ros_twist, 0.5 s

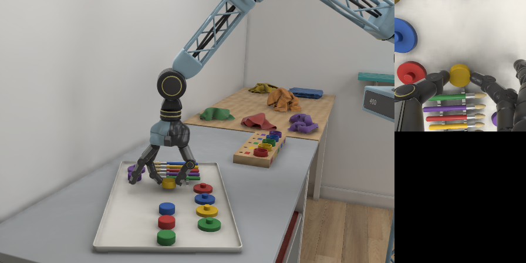R 809 -38 43, 0 0 -100, 97 -25 0, 34, tips 0 -30 176, 30 100 174, 0 27 177, -30 100 174. Base. Camera 962 1182 510, -18 -95 -25, -98 18 4

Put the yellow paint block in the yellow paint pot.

twist: {linear: {x: -0.161, y: -0.119, z: 0.055}, angular: {x: 0.00, y: -0.01, z: -0.10}}
gripper: {position: 0.019}
thumb: {thumb_x: 0.000, thumb_y: 0.000, thumb_z: 0.000}
index: {index_x: 0.000, index_y: -0.008, index_z: 0.003}
middle: {middle_x: 0.000, middle_y: 0.000, middle_z: 0.000}
ring: {ring_x: 0.000, ring_y: -0.009, ring_z: 0.003}
cmd_vel: {linear: {x: 0.000, y: 0.000}, angular: {z: 0.000}}
